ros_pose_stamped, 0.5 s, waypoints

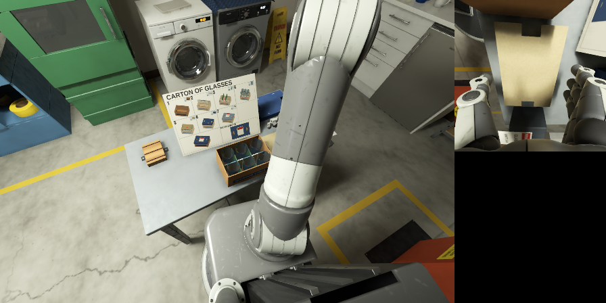R 450 -252 77, 0 0 -100, 99 16 0, 152, tips 0 -89 176, 30 88 178, 0 87 178, -30 88 178. Base. Camera 8 140 773, 52 -13 -84, -24 -97 0
pose: {position: {x: 0.4505, y: -0.2524, z: 0.0772}, orientation: {x: 0.647, y: 0.763, z: 0.002, w: 0.000}}
gripper: {position: 0.1523}
thumb: {thumb_x: 0.0000, thumb_y: -0.0892, thumb_z: 0.1760}
index: {index_x: 0.0303, index_y: 0.0877, index_z: 0.1781}
middle: {middle_x: 0.0000, middle_y: 0.0874, middle_z: 0.1776}
ring: {ring_x: -0.0303, ring_y: 0.0876, ring_z: 0.1780}
base: {forward: 0.0000, left: 0.0000, turn_left: 0.000}

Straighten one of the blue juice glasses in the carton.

pose: {position: {x: 0.4414, y: -0.2197, z: 0.1373}, orientation: {x: 0.647, y: 0.763, z: 0.002, w: 0.000}}
thumb: {thumb_x: 0.0000, thumb_y: -0.0893, thumb_z: 0.1760}
index: {index_x: 0.0303, index_y: 0.0876, index_z: 0.1782}
middle: {middle_x: 0.0000, middle_y: 0.0873, middle_z: 0.1777}
ring: {ring_x: -0.0303, ring_y: 0.0869, ring_z: 0.1781}
